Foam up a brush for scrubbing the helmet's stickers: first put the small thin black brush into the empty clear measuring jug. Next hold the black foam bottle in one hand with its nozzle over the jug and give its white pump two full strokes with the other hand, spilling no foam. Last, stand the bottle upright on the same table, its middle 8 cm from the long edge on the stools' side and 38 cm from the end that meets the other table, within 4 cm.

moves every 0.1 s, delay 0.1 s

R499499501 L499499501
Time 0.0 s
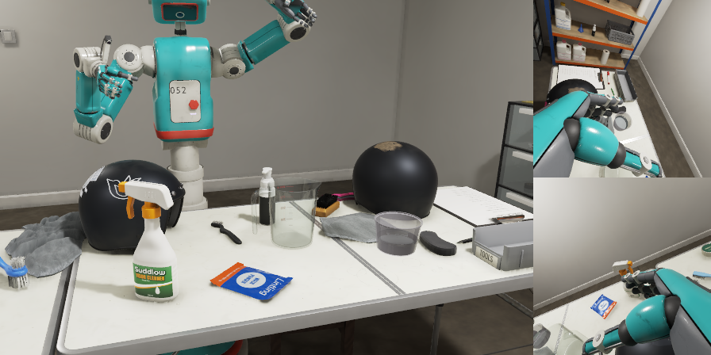C517 R421525522594530485479518404063t510492581i514569582m503570583r492570580l481569568e381558568 L521484547516536408412463470063t510508581i514431582m503430583r492430580l481431568e520489614

L498500500500501500500
L495505497501503502500
R500500501 L489514491504508506500
L480523485507514511500
L471531480508519516500
L461538479509523521500
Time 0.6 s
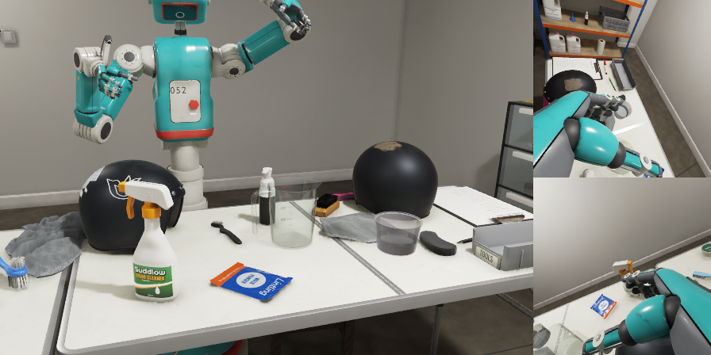C517 R421525521594530485479519404063t510492581i514569582m503570583r492570580l481569568e381558568 L516489543502542409412457478063t510508581i514431582m503430583r492430580l481431568e520490612

L451542480511525527500
L442543484511526534500
L435540489511525542500
L433533493511522549500
L435523496511516555500e499526479
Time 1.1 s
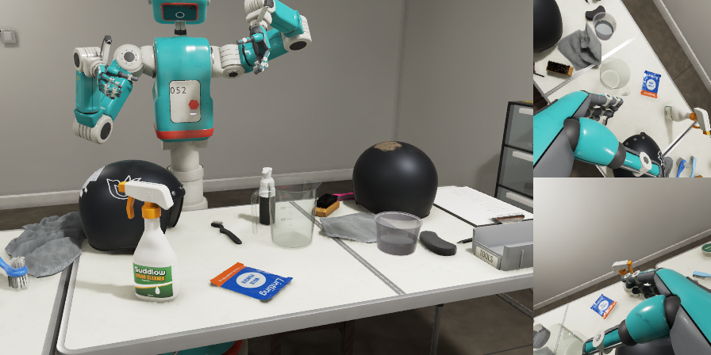C517 R421525521594530485479519404063t510492581i514569582m503570583r492570580l481569568e381558568 L487511533440539430444417501063t510508581i514431582m503430583r492430580l481431568e521497602

L443513495513507560500e498528481
L456505491515498563500e497535481
L472503483519489563500e496540484
L490510476524480560500e495541489
L506523471529473554500e493544493
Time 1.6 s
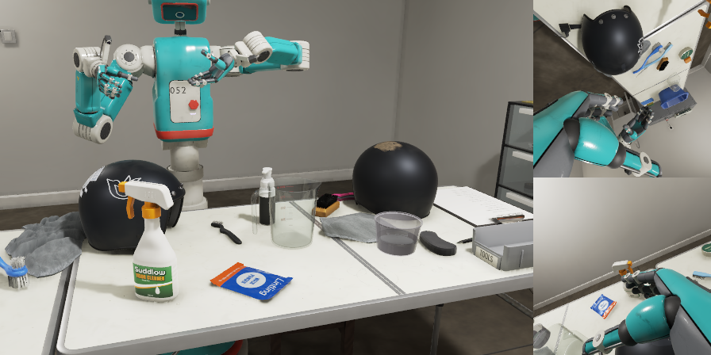C517 R421525521594530485479519404063t510492581i514569582m503570583r492570580l481569568e381558568 L461516527428472436549414483063t510508581i514431582m503430583r492430580l481431568e520513593

L517540470535468548500e491543496
L523559475540466541500
L524575486545467534500
L520584500547471528500e490535509
L513586514547475522500e489532510
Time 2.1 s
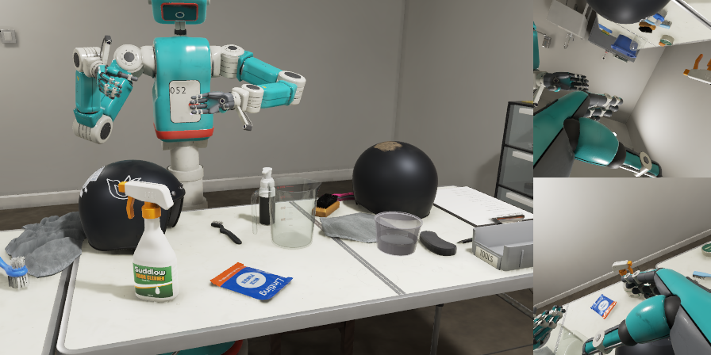C517 R421525521594530485479519404063t510492581i514569582m503570583r492570580l481569568e381558568 L471542512501497400600491501063t510508581i514431582m503430583r492430580l481431568e516535593

L505583527545480518500e490528512
L499573534541485515500e491523511
L495560537536489512500e492518510
L493546535530493509500e493514508
L493533529523496507500e494510506
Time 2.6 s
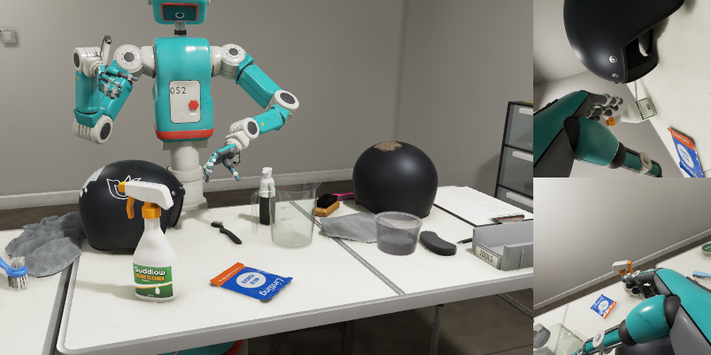C517 R421525521594530485479519404063t510492581i514569582m503570583r492570580l481569568e381558568 L474585526521571433592508537063t510508581i514431582m503430583r492430580l481431568e511550600

L495519520515498504500e496506503
L497508510507499502500
hold
hold
L500499501
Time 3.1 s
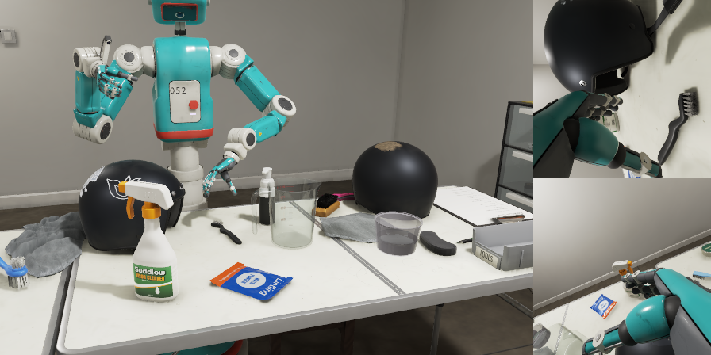C517 R421525521594530485479519404063t510492581i514569582m503570583r492570580l481569568e381558568 L472595535517587453590505543063t510508581i514431582m503430583r492430580l481431568e509553602

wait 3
L500498502
hold
L500499502
hold
hold
L502514499500502500500t500495501i500504501m500506500r500506500l500504502
L504528496500503500500t500488501i500512501m500512500r500512500l500509504
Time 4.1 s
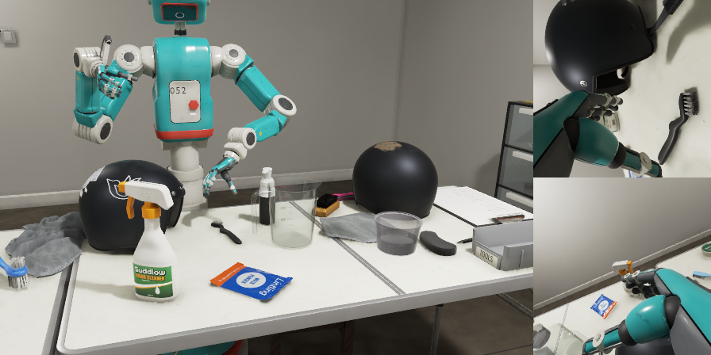C517 R421525521594530485479519404063t510492581i514569582m503570583r492570580l481569568e381558568 L472595535517587453590505543063t510508581i514431582m503430583r492430580l481431568e510553602

L504533495500504500500t500487500i500513500m500512500r500512500
L503533496500504500500t500489500i500510500m500512500r500511500l500507503
L503528498t500497500i500502500m500505500r500505500l500507501
L502520500t500498500i500501500m500501500r500504500
L500510501t501485498i500508499m500503499
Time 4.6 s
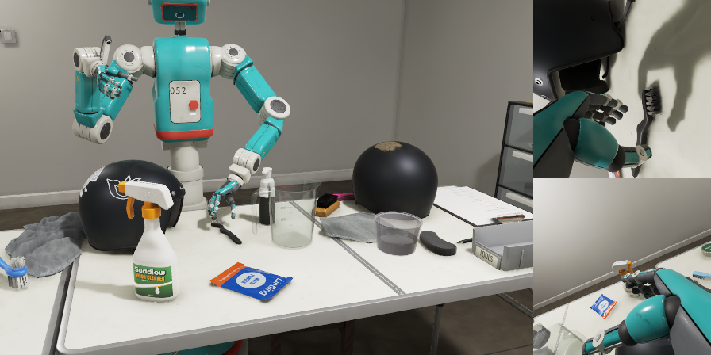C517 R421525521594530485479519404063t510492581i514569582m503570583r492570580l481569568e381558568 L473611533514587452593505537039t510494582i514444583m503445583r492445580l481442572e505553596

L499503502t500497500i500503500m500502500
Lt501485497i500508499m500506499
Lt499505500i500498500m500500501
Lm500499500
hold
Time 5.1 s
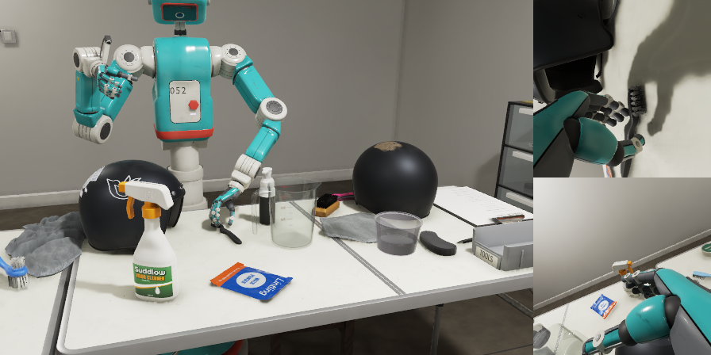C517 R421525521594530485479519404063t510492581i514569582m503570583r492570580l481569568e381558568 L474615533514587452593505537023t511483581i514451582m503449582r492446580l481446572e503554594

L499498502
L498497502
hold
hold
hold
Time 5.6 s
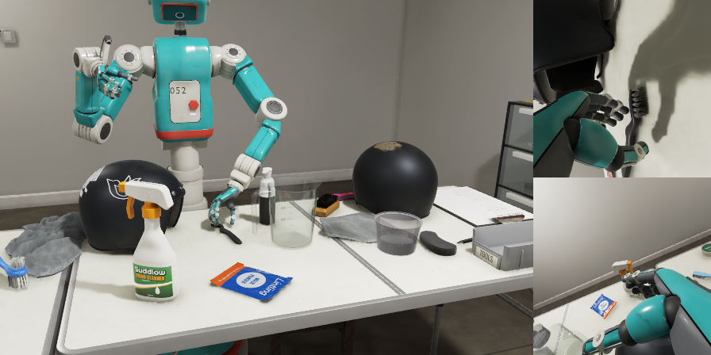C517 R421525521594530485479519404063t510492581i514569582m503570583r492570580l481569568e381558568 L473614533514587452593505537033t509490582i514447583m503447582r492446580l481446572e503553594

L500500502
L500502502
L499504502
L499504502
L500504502
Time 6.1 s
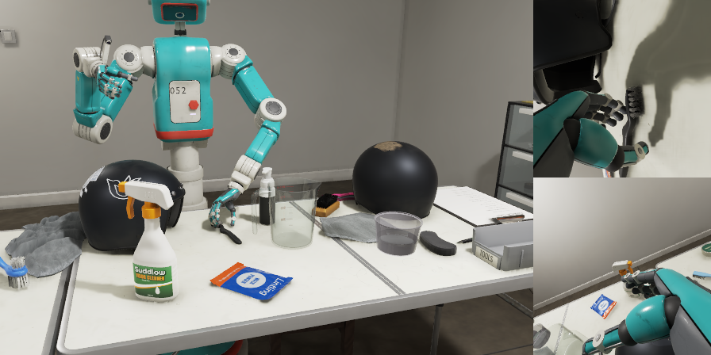C517 R421525521594530485479519404063t510492581i514569582m503570583r492570580l481569568e381558568 L474616533514587452593505537033t509490582i514447583m503447582r492446580l481446572e502554594

L499498502
hold
hold
hold
hold
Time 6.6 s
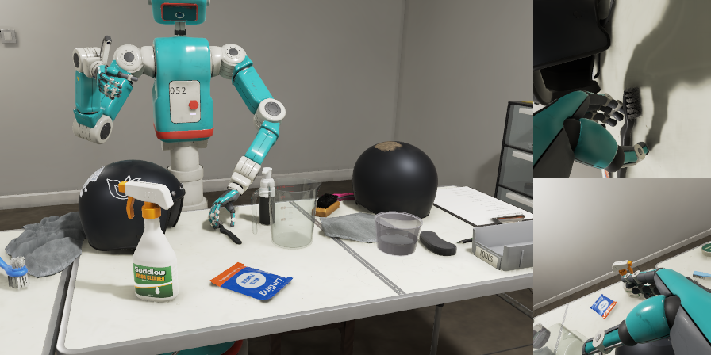C517 R421525521594530485479519404063t510492581i514569582m503570583r492570580l481569568e381558568 L473616533514587452593505537034t509491582i514447583m503447582r492446580l481446572e502554594

hold
L500499502
L500500502
hold
hold
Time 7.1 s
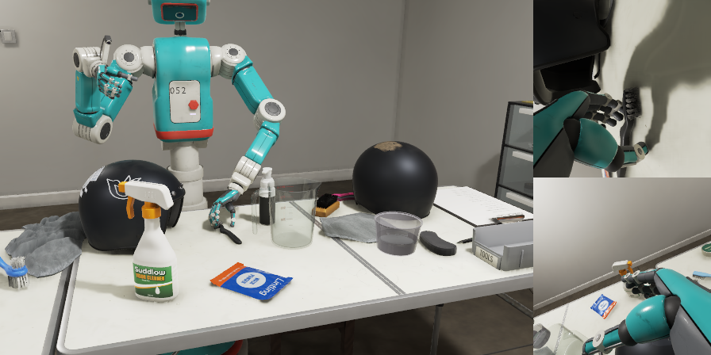C517 R421525521594530485479519404063t510492581i514569582m503570583r492570580l481569568e381558568 L474616533514587452593505537034t509490582i514447583m503447582r492446580l481446572e502555594

Lt501501501
Lt502501501
Lt501495500i501505500m500505500r500505500l500506500
hold
Li500505500r500505500
Lt501496500i500505500m500505500r500505500l500506500
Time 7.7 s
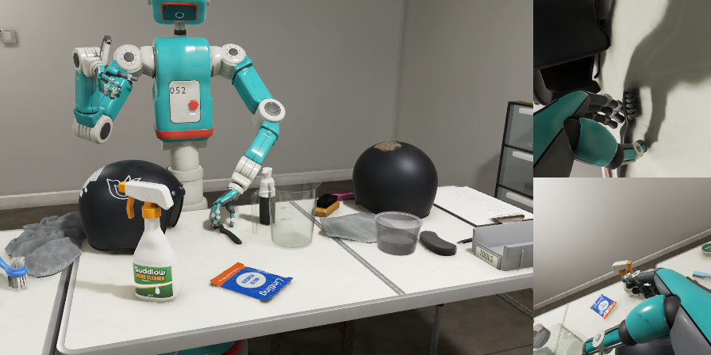C517 R421525521594530485479519404063t510492581i514569582m503570583r492570580l481569568e382558568 L473616533514587452593505537028t509487582i514448583m503451582r492450580l481451572e502555594

L500500502t501496500r500505500
Li500505500m500505500r500505500l500505500
Lt501496500i501500500m500505500r500505500l501505500
Lt501496500m500505500r500505500l501505500
Lt501496500m500505500r500505500l500505500
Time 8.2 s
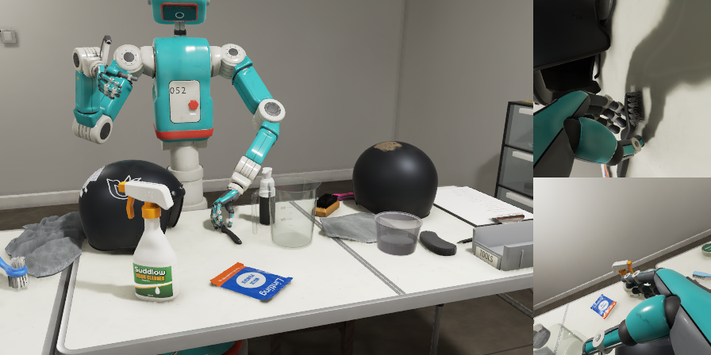C517 R421525521594530485479519404063t510492581i514569582m503570583r492570580l481569568e381558568 L473616533514587452593506537020t509483582i513449583m503457583r492458580l482458572e502555594

Lt501496500m500505500r500505500l500505500
Lt501496500m500505500r500505500l500505500
Lt501496500m500505500r500506500l500505500
Lt501497499i500502500m500501499r500498500l500498500
Lt502492497i500505499m500501498l500495500
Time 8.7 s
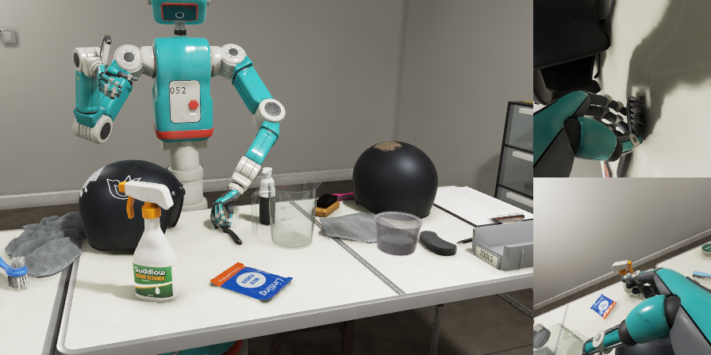C517 R421525521594530485479519404063t510492581i514569582m503570583r492570580l481569568e381558568 L474616533514587452593506537015t509480582i513449583m503463584r492465581l482465572e502555594

Lt502487496i500507499m500502498
Lt502489496m500504498
Lt500493498i501506500m501506498
Lt499494498i501506499m501508497r500501500l500501500
L500497502
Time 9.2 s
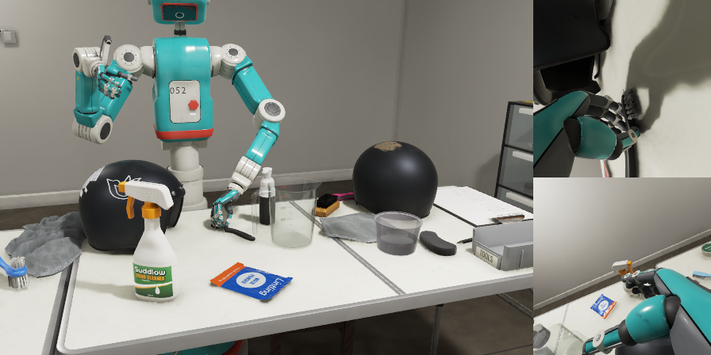C517 R421525521594530485479519404063t510492581i514569582m503570583r492570580l481569568e381558568 L473616533514587452593506537009t511475581i513452582m503461583r492461581l482460572e502555594

L499485502t499493498e508495502
L497470500t499493498i500501500e513494506
L490459496499498502500t498497499i500496501m500505498
L483453491498497505500
L477453485498495507500t498497499i500499500
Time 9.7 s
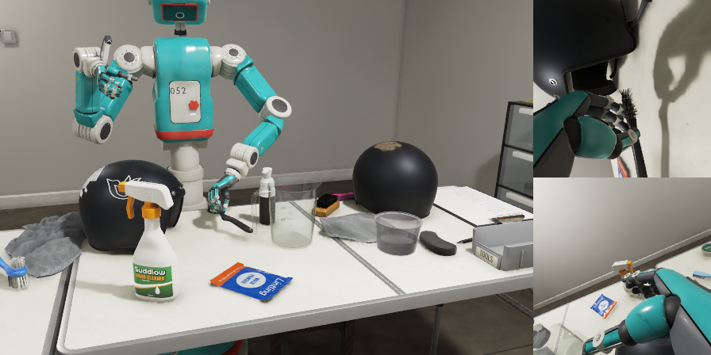C517 R421525521594530485479519404063t510492581i514569582m503570583r492570580l481569568e381558568 L471603531513587452592508539007t510476581i514454582m503463583r492462581l482461572e506553597

L476455481498492508500t499499500
L482455478498488509500t499498499
L490455478498485509500t500496499i500501500
L499459480499484509500t502493498i500503500m500501500r500501500l500501500
L507464482500483508500t502493498i500504500
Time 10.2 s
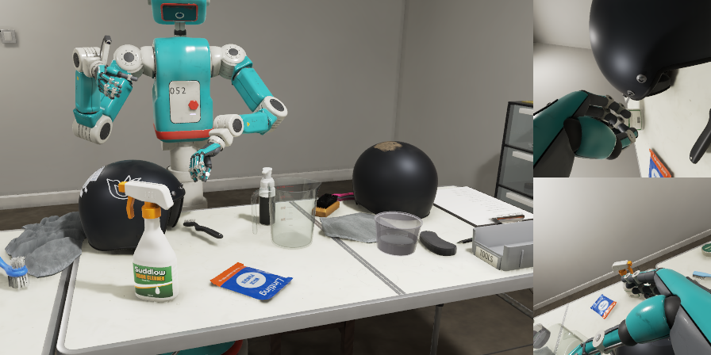C517 R421525521594530485479519404063t510492581i514569582m503570583r492570580l481569568e381558568 L462579520510587451580522556004t509474581i514454582m503467581r492462581l482461572e502552592

L510473487501486506500t501500502i500503501m500501502r500506500l500505500
L507487495500493503500i500503501m500502501l500505500
Lt499501502i500503500
Lt500498501i500506500
L500499502500500500500t500497500i500506500
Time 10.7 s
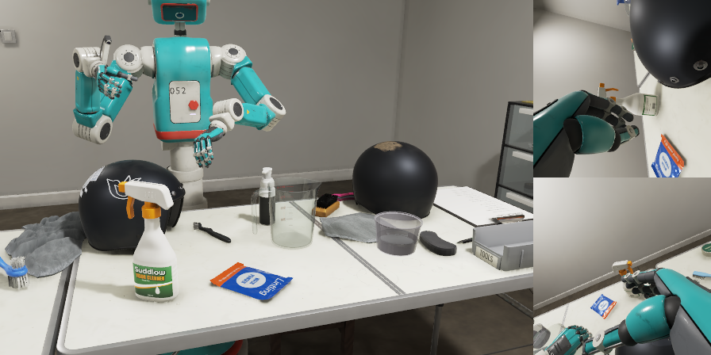C517 R421525521594530485479519404063t510492581i514569582m503570583r492570580l481569568e381558568 L465570515511588453568527568000t510473582i514459583m503468583r492468581l481466572e501551589

Li500505500
Li500506499
Lt500497499i500502499
Lt500495498
Lt500496498
Lt500493498i500503499m500502499
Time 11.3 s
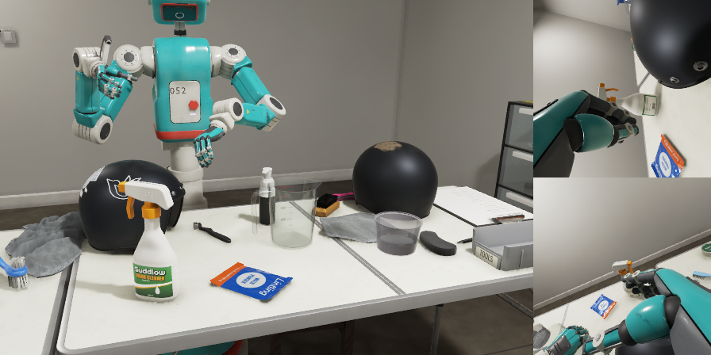C517 R421525521594530485479519404063t510492581i514569582m503570583r492570580l481569568e381558568 L465570515511588453568527568000t510471583i514464583m503467583r492468581l482466572e501551589

L503505507500500496500t500497499i500501499m500499499r500497500l500497500
L507513515499501491500t499508501i500493500m499491500r500493500l499492501
L509524523500500488500t500518500i500486500m500486500r499482500l499484501
L508534528502498487500t500520500i500486500m500484500r500484500l500483500
L503540528504495490500m500488500r500489500
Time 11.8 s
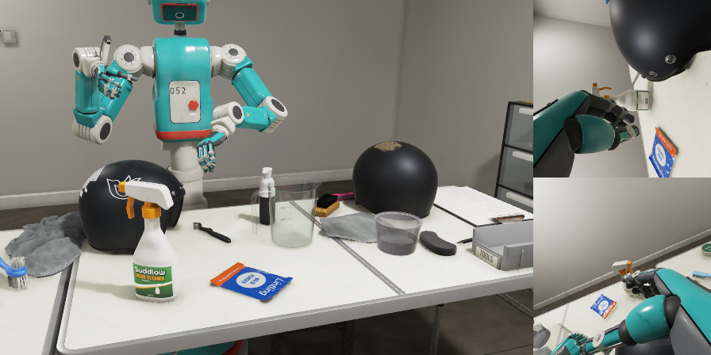C517 R421525521594530485479519404063t510492581i514569582m503570583r492570580l481569568e381558568 L468576520520586453571520567007t510476583i514458583m502460583r492461581l481459573e503553593

L498540524506493495500r501494500
L495535519506492498500l501498499
L493529514506493500500
L495519509504495501500
hold
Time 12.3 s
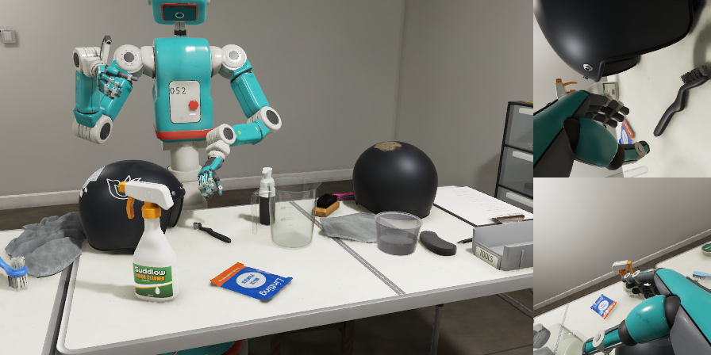C517 R421525521594530485479519404063t510492581i514569582m503570583r492570580l481569568e381558568 L467595532533588465564506576032t510490582i514448583m502448583r492448581l482447572e498561601

hold
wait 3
L501500501
L502500501
hold
hold
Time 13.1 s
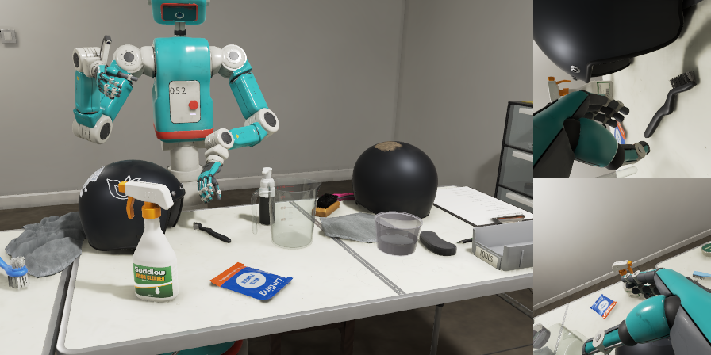C517 R421525521594530485479519404063t510492581i514569582m503570583r492570580l481569568e381558568 L467598533533588467563506578032t510490582i514448583m502448583r492448581l482447572e497562602

L495510500500501500500
L490521498
L488526498500502499500
L489527498
L492524499500501500500
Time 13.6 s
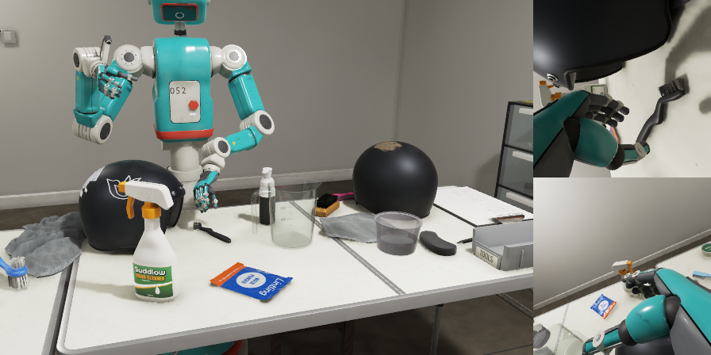C517 R421525521594530485479519404063t510492581i514569582m503570583r492570580l481569568e381558568 L463605532533588466564505576032t510490582i514448583m502448583r492448581l482447572e492564601

L495521500
L497516501
L499511501
L500505501
hold
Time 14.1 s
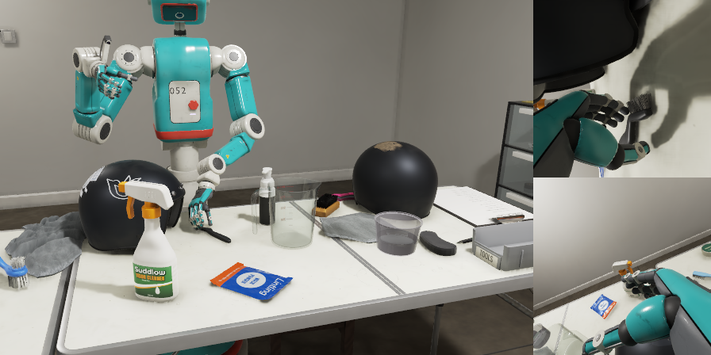C517 R421525521594530485479519404063t510492581i514569582m503570583r492570580l481569568e381558568 L461615531533588466565505576032t510490582i514448583m502448583r492448581l482447572e485565599

hold
Lt500494500i500505500m500505500r500506500l500506500
hold
Lm500505500l500506500
Lt500495500i500504500m500506500r500506500l500505500
Lt500495500i500504500m500506500r500506500l500505500
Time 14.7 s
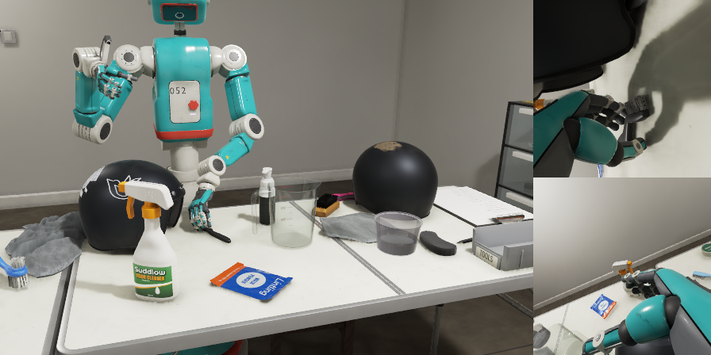C517 R421525521594530485479519404063t510492581i514569582m503570583r492570580l481569568e381558568 L461616531533588466565505576023t510486582i514453583m502453583r492453581l482452572e485566599

Lt500495500i500504500m500506500r500506500l500505500
Lt500495500i500505500m500506500r500506499l500505500
Lt500495500i500505500m500506500r500506499l500505500
Lt500495500i500505500m500506500r500506500l500505500
Lt500494500i500505500m500506500l500505500
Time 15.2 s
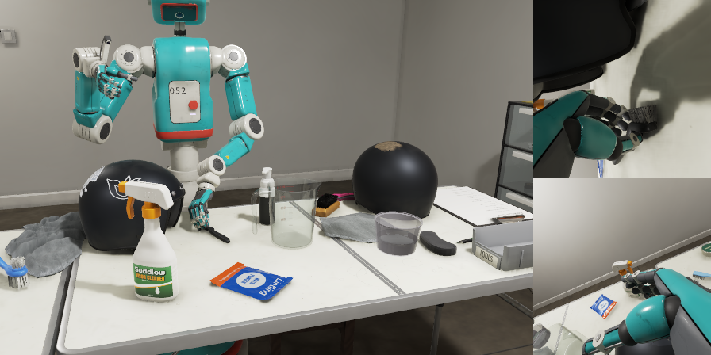C517 R421525521594530485479519404063t510492581i514569582m503570583r492570580l481569568e381558568 L461616531533588466565505576010t510479582i514458583m502462583r492462580l482460572e485566599

Lt500499500i500506500m500501499r500504500l500505500
Li500506500
Li500506499
Lt501489497i500503498m501505498r500503500l500504500
Lt502483494i500505497m501506498
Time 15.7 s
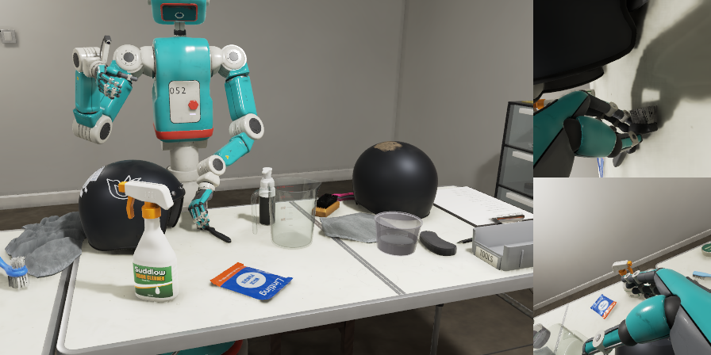C517 R421525521594530485479519404063t510492581i514569582m503570583r492570580l481569568e381558568 L460616531533588466565505576006t509479583i514463584m502463583r492468580l482466572e485565599

Lt503479492i500507496m501507498
Lt502481493l501501500
Lt502483494i499508497m500508497
Lm500509496
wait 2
L503490501
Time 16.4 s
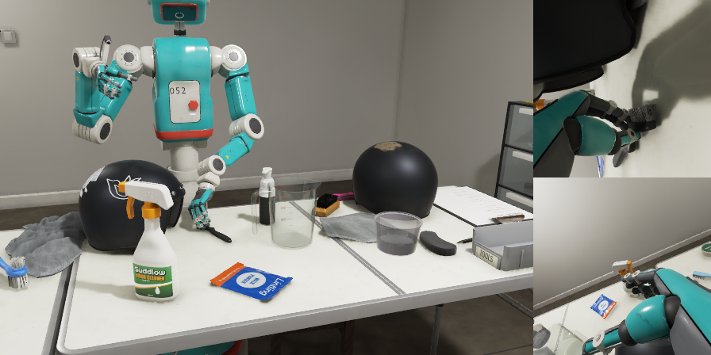C517 R421525521594530485479519404063t510492581i514569582m503570583r492570580l481569568e381558568 L461616531533588466565505576003t509476583i514463583m503463584r492470580l482469572e485566599

L506477502
L509464505500499501500t501488496i500507498m500507497
L509455507500498502500i500507497m500506497
L504448508500496504500
L498445509500493506500t501486495i499509497
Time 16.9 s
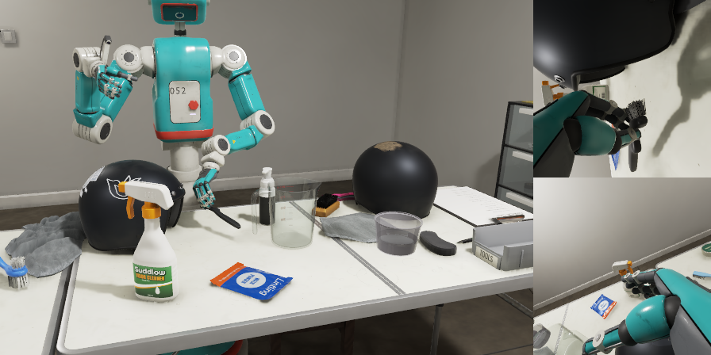C517 R421525521594530485479519404063t510492581i514569582m503570583r492570580l481569568e381558568 L464599532532589467563506577003t510476583i514462583m503465584r492470580l482469572e493564601

L498444507500490508500t501485494m500507496
L502445503501489509500t501484493i499510496e506491487
L514450494501487510500m501507496
L526455487501486512500
L532460483500485513500t502486495i498513495m501501500
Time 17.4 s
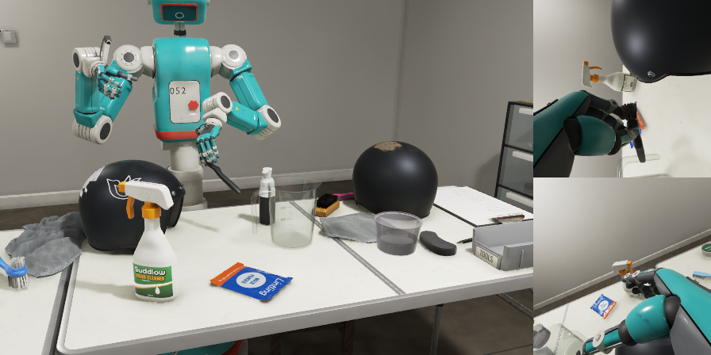C517 R421525521594530485479519404063t510492581i514569582m503570583r492570580l481569568e381558568 L467571533523594473545514588000t510474582i515461584m502469581r492470580l482469572e498560598

L532465483500485512500
L528475485501485512500t502489496i497513495m500500501
L524484488501485512500
L521489490500485512500t502492497i498510496
L520492491500485512500m500498501
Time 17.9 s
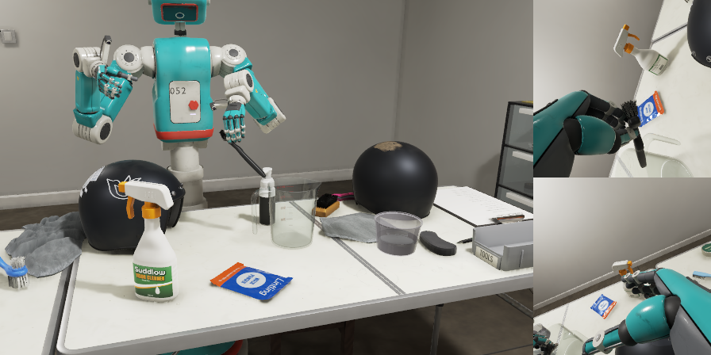C517 R421525521594530485479519404063t510492581i514569582m503570583r492570580l481569568e381558568 L481558524507597479515520597000t510474582i512461584m503471581r492470580l482469572e501553592

L519493491501485512500t501491497i501511495
L519493491501485512500i500510496m500499501
L519493491501485512500
L519493491500485512500
L519493491500485512500
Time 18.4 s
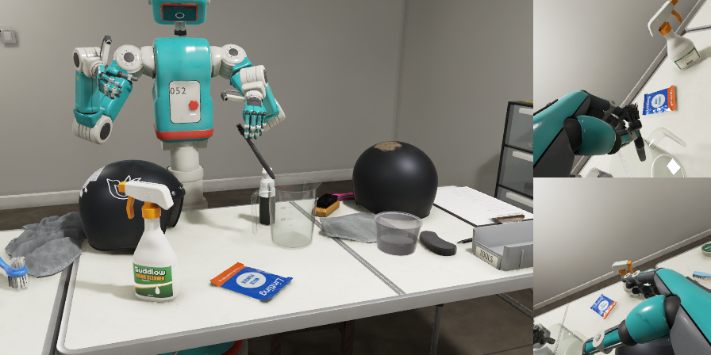C517 R421525521594530485479519404063t510492581i514569582m503570583r492570580l481569568e381558568 L491554519490597480483518597000t510475583i514462583m503470581r492470580l482469572e501551589

L520493491501485512500
L519493492501485512500
L519493492500485512500
L518494492500486512500m500500499
L516494493500487511500
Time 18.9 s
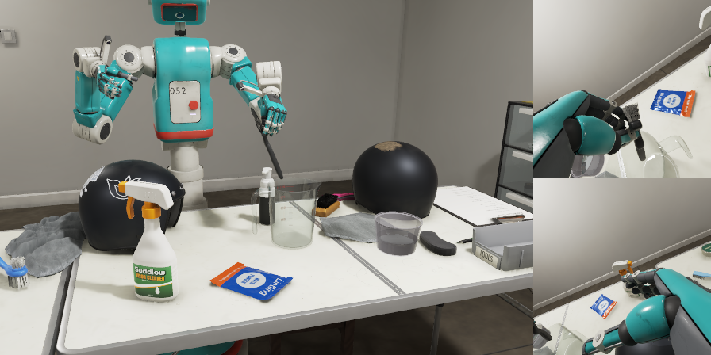C517 R421525521594530485479519404063t510492581i514569582m503570583r492570580l481569568e381558568 L501551514475594476454510588000t510475583i514462583m503470581r492470580l482469572e500548585

L513495495501489509500
L511496496501491506500
L506497498500495503500m500499501
L502498501
hold
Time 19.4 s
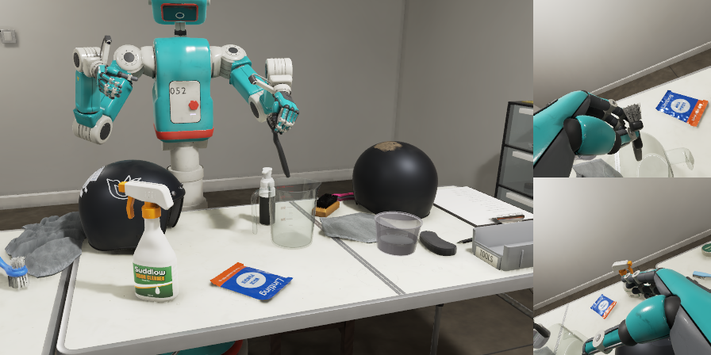C517 R421525521594530485479519404063t510492581i514569582m503570583r492570580l481569568e381558568 L506549511467590472440503580000t510475582i514462583m503470580r492470580l482469572e500544582

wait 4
L499500502
hold
hold
hold
L505510504504499500500
L509522506507498500500m500501500
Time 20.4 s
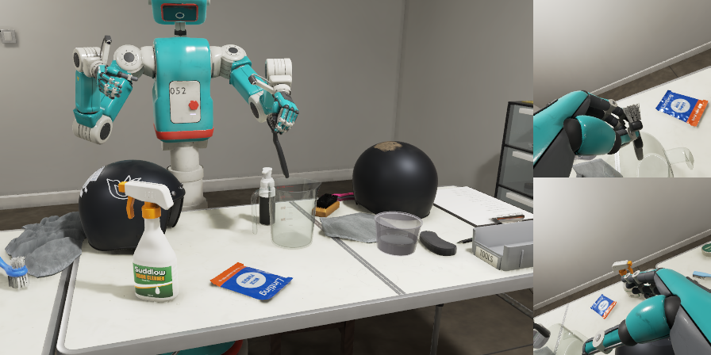C517 R421525521594530485479519404063t510492581i514569582m503570583r492570580l481569568e381558568 L507549511467590472440503580000t510475582i514462583m503470581r492470580l482469572e500544582

L510532506508498500500
L508539506508498500500
L505543505507498500500
L503543505505499500500
L501541504503499500500
